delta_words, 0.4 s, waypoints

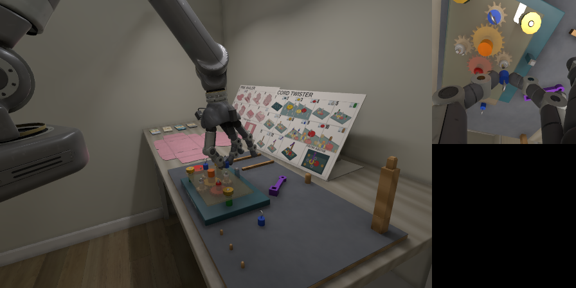R 9 257 613, 7 100 -6, 75 -1 66, 12, tips 0 -19 175, 30 100 175, 0 16 177, -30 95 175. Base. Camera 374, -2 32 95, 100 8 0

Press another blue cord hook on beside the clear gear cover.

R left 2 away 1 tipleft 1 close 12t500507498i500500500m500490497r500500500 B500500500
